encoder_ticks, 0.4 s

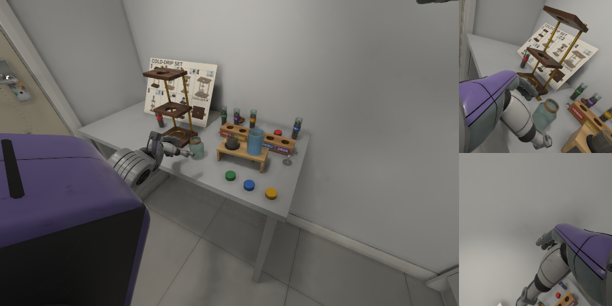R joints 131 21 -58 135 -150 94 -30, 443 93 484, 45 89 -14, 89 -43 15, 96, tips 15 -12 123, 21 106 124, 4 106 125, -13 107 122. L joints 5 28 39 134 13 -60 101, 424 483 101, 85 -10 -52, -11 -99 1, 77, tips 15 -1 124, 24 -93 126, 6 -93 125, -10 -40 66. Torso joints 318. Base. Camera 179 57 451, 58 52 -62, 66 -75 0
3540,2288,1383,3583,343,3118,1712,96,15,-12,123,21,106,124,4,106,125,-13,107,122,2107,2364,2494,3571,2191,1369,3200,77,15,-1,124,24,-93,126,6,-93,125,-10,-40,66,318,0,0,2048

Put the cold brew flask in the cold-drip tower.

3540,2289,1383,3583,344,3118,1712,96,15,-12,123,21,106,124,4,106,125,-13,107,122,2246,2316,2395,3515,1967,1262,3272,77,15,-1,124,24,-93,125,6,-93,125,-10,-41,67,318,0,0,2048
